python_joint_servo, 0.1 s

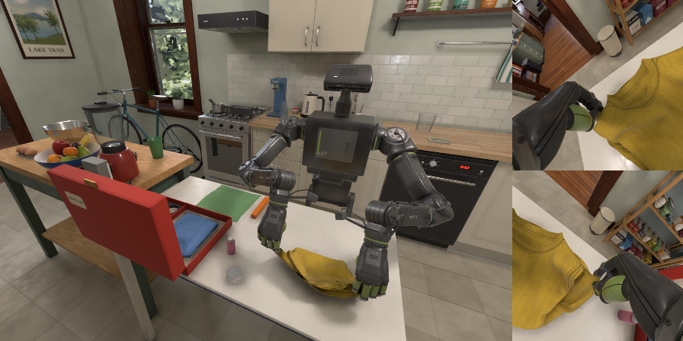R joints 60 20 -51 88 36 -93 46, 573 -92 908, -13 1 -99, 99 1 -13, 0, tips 16 49 120, 23 59 126, 5 37 120, -13 47 121, -28 49 109. L joints 57 29 -50 87 37 -83 41, 596 163 882, -8 0 -100, -100 0 8, 0, tips 12 -57 116, 22 -54 124, 3 -62 126, -13 -53 122, -28 -55 109. Torso joints 393. Base. Camera 1110 73 1469, -81 -37 -45, -41 91 1
right.servo_j([1.049, 0.350, -0.895, 1.539, 0.631, -1.624, 0.806])
right.gripper.move(0.000)
right.move_thumb(0.016, 0.049, 0.120)
right.move_index(0.023, 0.059, 0.126)
right.move_middle(0.005, 0.037, 0.120)
right.move_ring(-0.013, 0.047, 0.121)
right.move_little(-0.028, 0.049, 0.109)
left.servo_j([0.995, 0.500, -0.876, 1.515, 0.650, -1.455, 0.709])
left.gripper.move(0.000)
left.move_thumb(0.012, -0.057, 0.116)
left.move_index(0.022, -0.054, 0.124)
left.move_middle(0.003, -0.062, 0.126)
left.move_ring(-0.013, -0.053, 0.122)
left.move_little(-0.028, -0.055, 0.109)
torso.move(0.393)
base.move(0.000, 0.000, 0.000)

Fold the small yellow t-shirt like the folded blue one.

right.move_thumb(0.021, 0.078, 0.100)
right.move_index(0.019, 0.032, 0.113)
right.move_middle(0.005, 0.036, 0.119)
left.servo_j([1.018, 0.502, -0.865, 1.526, 0.675, -1.496, 0.704])
left.move_thumb(0.020, -0.078, 0.102)
left.move_index(0.020, -0.034, 0.114)
left.move_middle(0.005, -0.047, 0.120)
